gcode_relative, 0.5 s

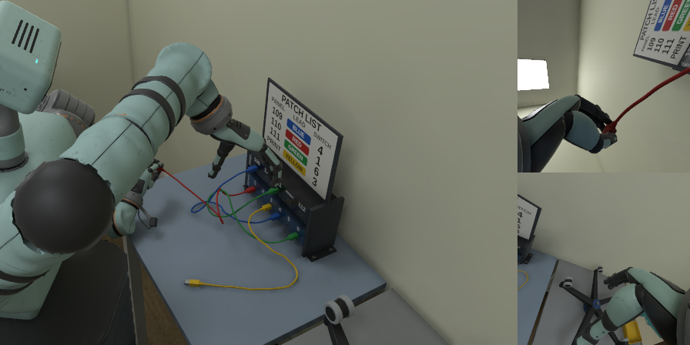R 404 0 1309, 0 0 -100, 100 0 0, 81, tips 13 -10 103, 18 89 104, 3 90 105. L 143 532 896, 32 93 -17, -7 -15 -99, 8, tips 13 -28 104, 20 -48 105, 5 -48 105. Base. Camera 420 -664 1824, 1 80 -61, 100 4 8

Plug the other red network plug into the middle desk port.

T2 G91 G1 X0.2 Y0.5 Z-31.4 A-12.0 B6.4 C0.1 S0.0
